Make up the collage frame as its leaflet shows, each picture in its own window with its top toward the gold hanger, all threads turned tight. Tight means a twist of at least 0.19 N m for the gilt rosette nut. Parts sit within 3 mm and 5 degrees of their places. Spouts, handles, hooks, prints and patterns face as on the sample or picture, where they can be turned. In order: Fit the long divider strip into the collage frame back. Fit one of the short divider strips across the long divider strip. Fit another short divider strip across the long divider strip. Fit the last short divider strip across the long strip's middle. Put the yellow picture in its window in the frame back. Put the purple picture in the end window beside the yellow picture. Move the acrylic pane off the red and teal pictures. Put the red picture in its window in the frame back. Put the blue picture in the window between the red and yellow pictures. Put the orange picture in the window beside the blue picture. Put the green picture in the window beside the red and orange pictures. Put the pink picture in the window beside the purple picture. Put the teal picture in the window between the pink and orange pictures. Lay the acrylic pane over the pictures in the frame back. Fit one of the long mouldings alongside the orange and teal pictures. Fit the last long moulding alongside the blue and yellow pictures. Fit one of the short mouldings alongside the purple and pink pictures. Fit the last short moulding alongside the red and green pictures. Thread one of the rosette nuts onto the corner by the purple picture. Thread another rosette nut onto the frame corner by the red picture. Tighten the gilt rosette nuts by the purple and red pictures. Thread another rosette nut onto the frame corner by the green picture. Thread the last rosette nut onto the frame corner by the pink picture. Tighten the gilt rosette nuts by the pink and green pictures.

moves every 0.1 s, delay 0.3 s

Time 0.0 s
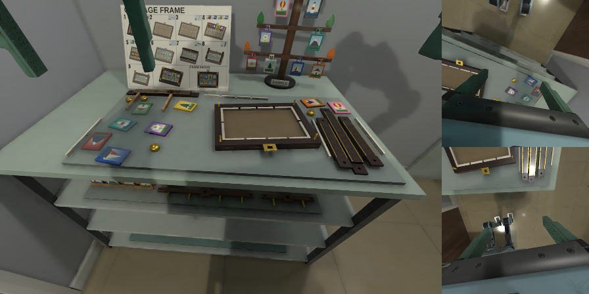C544 R565512296500600499599500512110e617477242 L464518300500600501401500486110e405492261

hold
B503498498
B511494494
B523489489
B534483484
B543478479
B550474475
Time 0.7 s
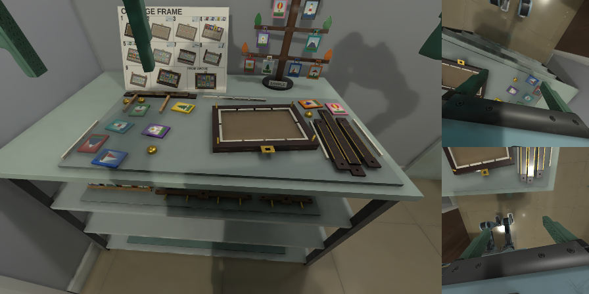C544 R565511296500600500599500512110e617477243 L464518300500600501401500486110e405492262

B555472473
B557470472
B556471472
B553472473
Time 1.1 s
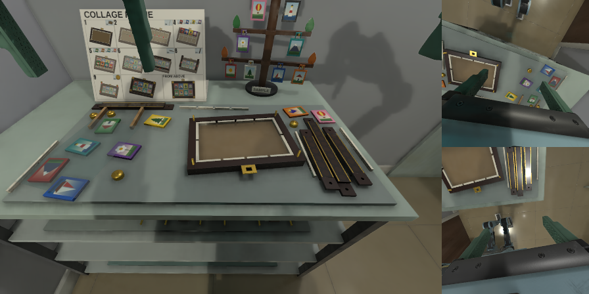C544 R565511296500600500599500512110e617477243 L464518300500600501401500486110e405492262

B547475476
B540479480
B532484484
B522489489
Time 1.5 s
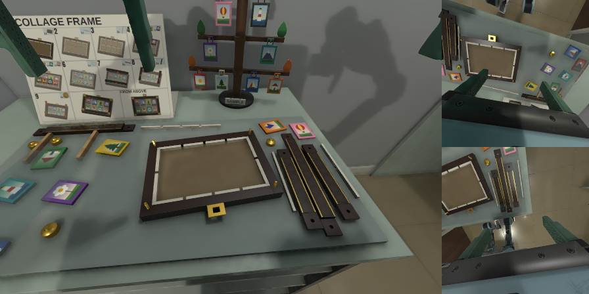C544 R565512296500600499599500512110e617476242 L464518300500600500401500486110e405492261

B511495495
hold
hold
hold
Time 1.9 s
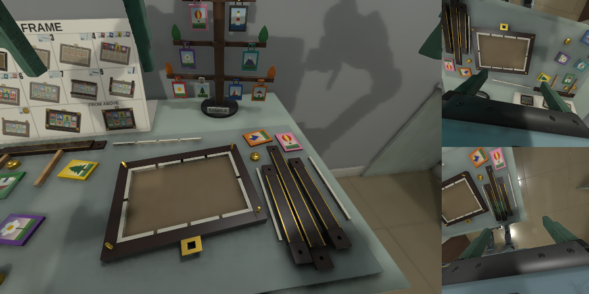C544 R565512296500600499599500512110e616476242 L464518300500600500401500486110e405492260

hold
hold
hold
hold
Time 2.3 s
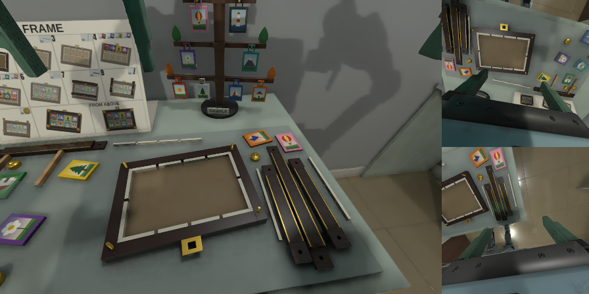C544 R565512296500600499599500512110e617477242 L464518300500600501401500486110e405492261

hold
R502500500
R505499501501501501500
R509499501502503501500
R513499502503504502500e508504492
R517499502503504503500e510505489
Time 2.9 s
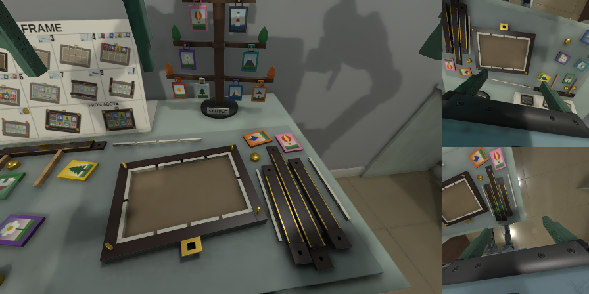C544 R566511296500600499599500512110e618477242 L464518300500600501401500486110e405492261

R521499502504505503500e513508487
R524499502504507504500e515510486
R527500502505507504500e517513485
R530502503505507505500e519516484
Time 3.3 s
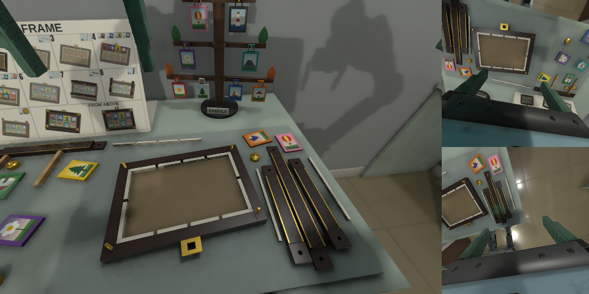C544 R572511297496600504600504506110e622480238 L464518300500600501401500486110e405492261

R532504503505508506500e520519484
R533507502506508507500e522523483
R533510502506508507500e522527484
R532513503505507507500e521530486
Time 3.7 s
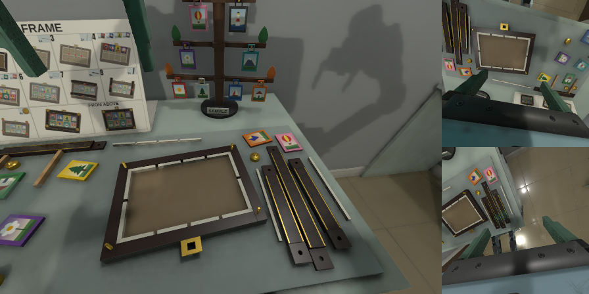C544 R586512298488598513599513494110e630487231 L464518300500600501401500486110e405492261

R529516505505506508500e520532489
R526519506505506509500e519535492
R521522508504505509500e518539496
R516526510504503509500e515539501
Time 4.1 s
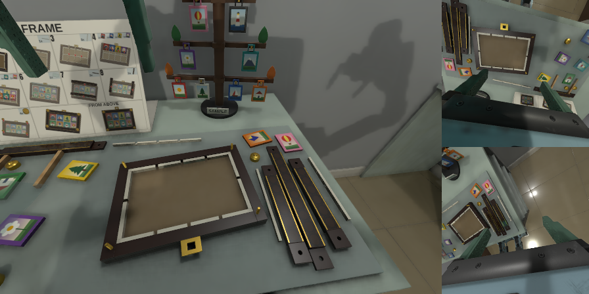C544 R600517300478595523596525486110e640500225 L464518300500600501401500486110e405492261

R510528513503502508500e513540504
R503530514502501507500e510540510
R496533515501499507500e507539514
R489535516499497506500e503535521
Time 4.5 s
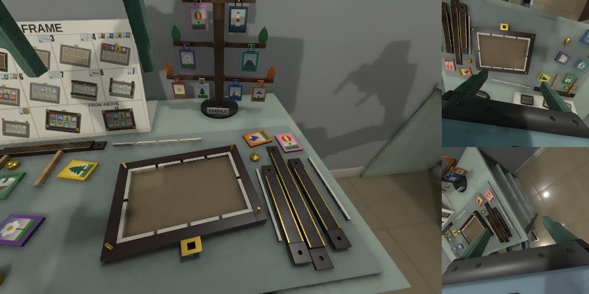C544 R606527304468590529591538483110e647517225 L464518300500600501401500486110e405492261

R483535516497496503500e500533525
R479535513495496501500e498530527
R476534511494495500500e496526528
R473533509494494498500e494520527
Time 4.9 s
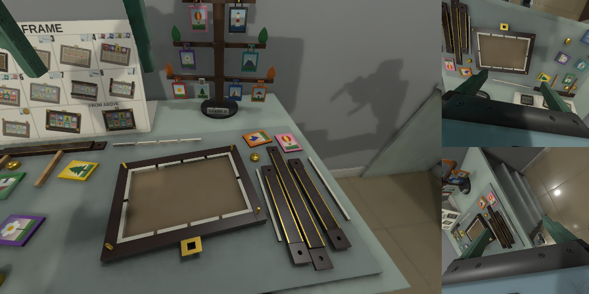C544 R603541310459587528587547485110e648533234 L464518300500600501401500486110e405492261

R471530507494494496500e492513528
R470528505494493495500e491511527
R471526504494493494500e489509528
R472523502495493493500e488506527
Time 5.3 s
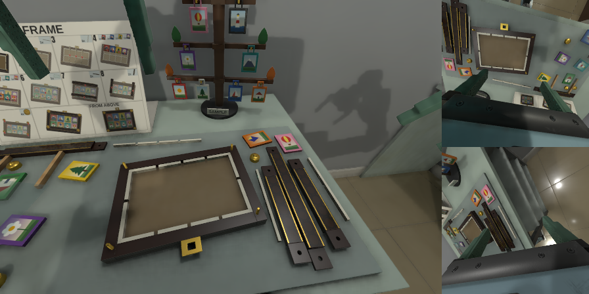C544 R592556315458589517589544488110e645542246 L464518301500600500401500486110e405492261

R473519502496493492500e487503527
R474517501497493491500e486502527
R477515501498493491500e487498523
R479512500498494491500e487495522
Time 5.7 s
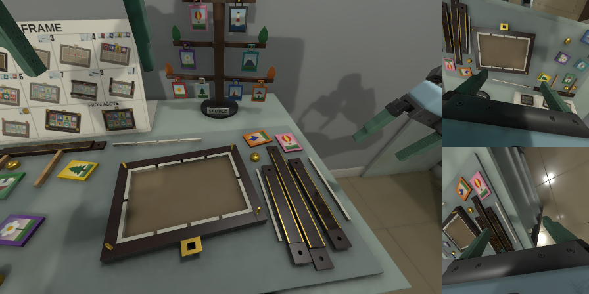C544 R580566316466594505594534495110e640545258 L464518300500600501401500486110e405492261

R481510500499494491500e487494520
R484509500500494491500e488495518
R487507500500495492500e489493515
R489506500500496493500e490494513
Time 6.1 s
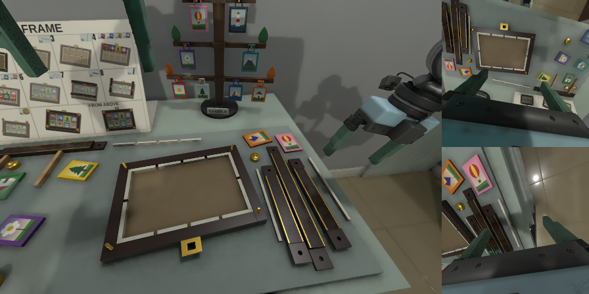C544 R570572316480598499598520503110e634543268 L464518300500600501401500486110e405492261

R491504500501496493500e491493511
R493504499501497494500e491493510
R494503500501498495500e493495508
R496502500500498496500e495496506
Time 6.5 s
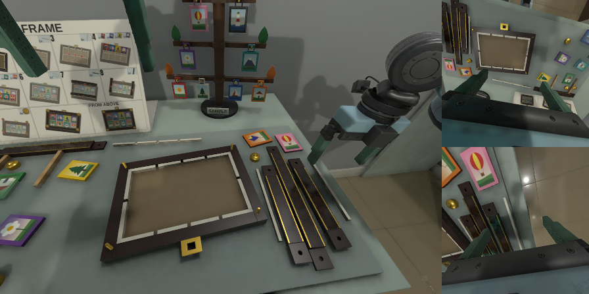C544 R565576316493600499599507511110e629541274 L464518301500600501401500486110e405492261

R498501500500499497500
R499500500
hold
R500500500500499500500
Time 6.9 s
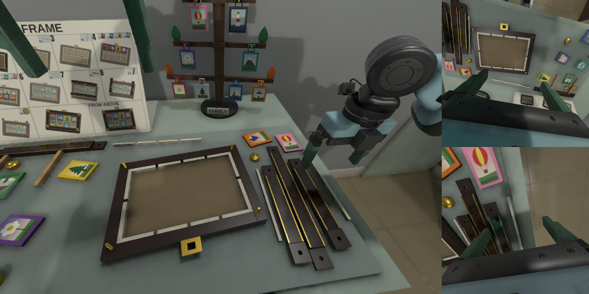C544 R563576316499600500599501514110e627538277 L464518300500600501401500486110e405492261

hold
hold
R500500500500500500460 L499515505500491500460
R501501500500500500460 L498532512500481500460
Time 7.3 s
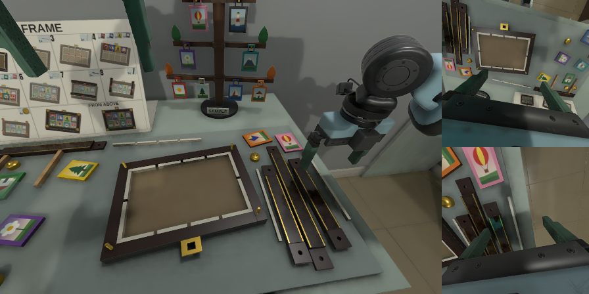C544 R563576316500600500599500515110e626538277 L464518300500600501401500486110e405492261

R500512500500500500460 L497547518500472500460
R500523499500500500460 L497555521500466500460e493517507
R500518499500500500460 L497559522500464500460e495517508
R501506500500500500464 L496559525500463500470e499519511
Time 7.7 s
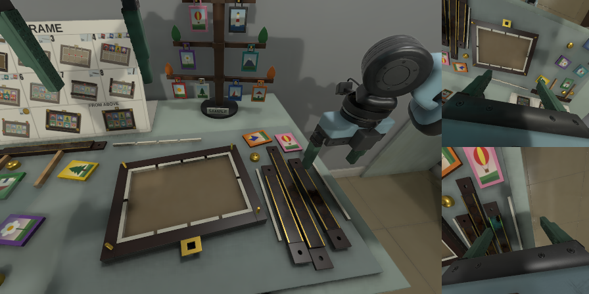C544 R563577316500600500599500515086e627539277 L464527304500600501405500468080e403497263

L495551533500463500500e505518513
L494545542500463500500
L493536550501463500500
L492531555501463500500
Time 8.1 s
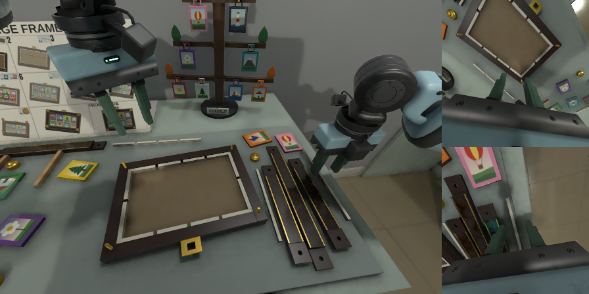C544 R563583316500600500599500515029e627541276 L462552314500600500436500423028e403505268

L493530555501465500500
L494531549500469500500
L496534532501480500500
L498532513501492500500
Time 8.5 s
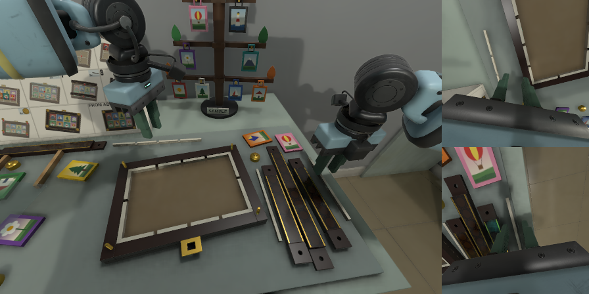C544 R563583316500600500599500515028e627541276 L458568336500600500486500401028e413514277

L499519503
L500506500
R500500500 L501500500
hold
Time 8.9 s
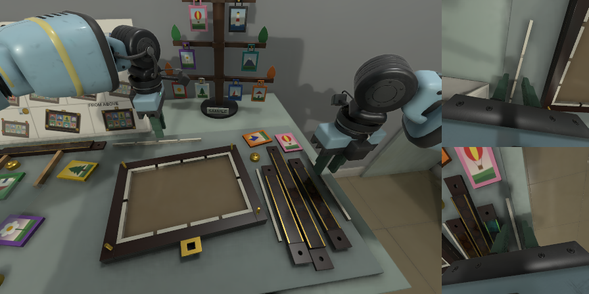C544 R563583316500600500599500515028e627541276 L457582347500600499511499401028e419522281

hold
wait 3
L499508497500500500490e496499498
L498516494
L498516495
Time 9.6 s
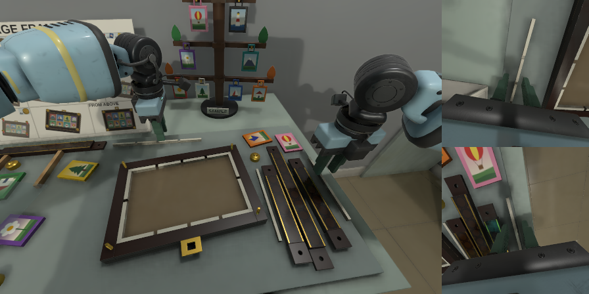C544 R563583316500600500599500515028e627541276 L457583347500600500511500401028e419522281

L499511498
L500508500
L500506500
L500506500
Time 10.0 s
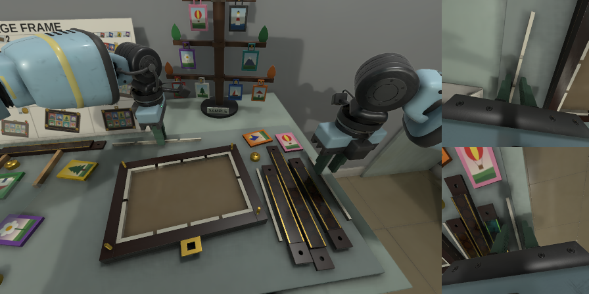C544 R563582316500600500599500515028e627541276 L456588346500600500511500401018e417523281

hold
L500506500500500499482
hold
hold
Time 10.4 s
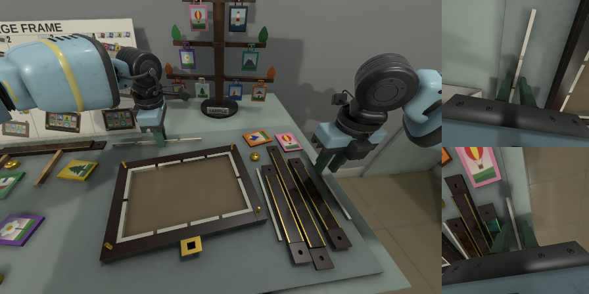C544 R563582316500600500599500515028e627541276 L456589346500600500511500401018e417523281

hold
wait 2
L500493501
L501479500
L504465495
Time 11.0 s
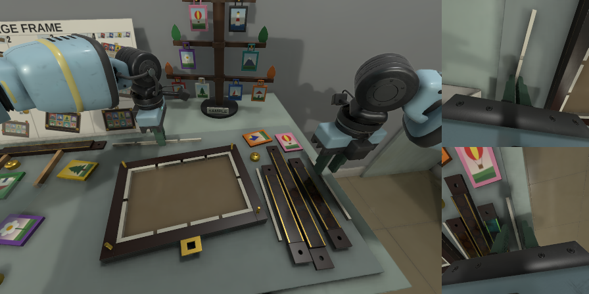C544 R563582316500600500599500515028e627541276 L456589346500600500511500401005e416523281

L508463487500499501500
L516473475500497501500
L524487464499496500500e492479490
L529496456499496500500e493482491
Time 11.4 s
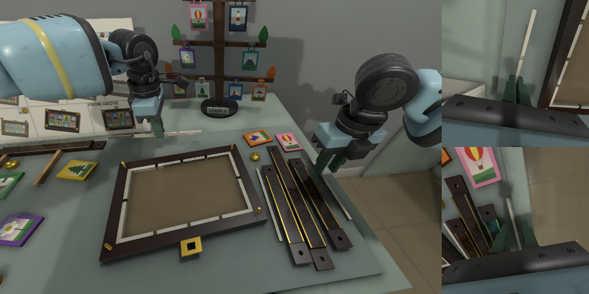C544 R563582316500600500599500515028e627541276 L458576343500600501511501401005e416517279

L531499454499495500500
L532501452499495500500
L532501453500495500500
L529505457500496500500
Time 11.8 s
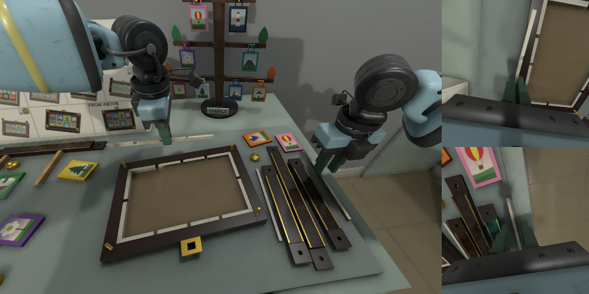C544 R563583316500600500599500515028e627541276 L470573326500600500518500402005e413510275

L524512465499496500500e510494501
L514521480
L505526493
L500519499
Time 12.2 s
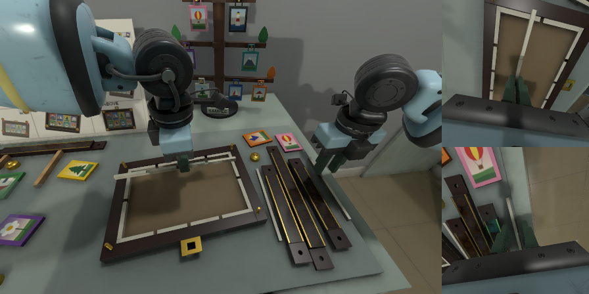C544 R563583316500600500599500515028e627541276 L483576308500600501524501403005e415506275

hold
hold
hold
hold
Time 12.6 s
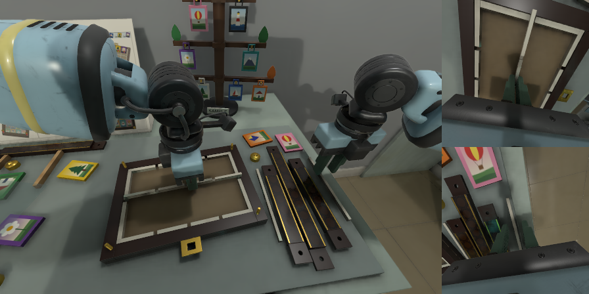C544 R563583316500600500599500515028e627541276 L484583306501600500525500403005e416509276

hold
L500501500
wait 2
L500501499
L499502497
L499503495500500502500
L499504494499501503500
L499506495
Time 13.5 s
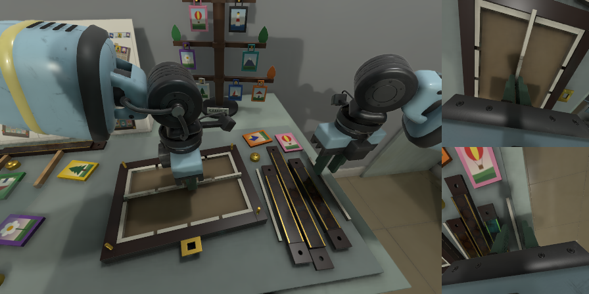C544 R563583316500600500599500515028e627541276 L484583306501600500525500403005e416509276

L499507497
L500508498
L502509498
L503510498499500502500
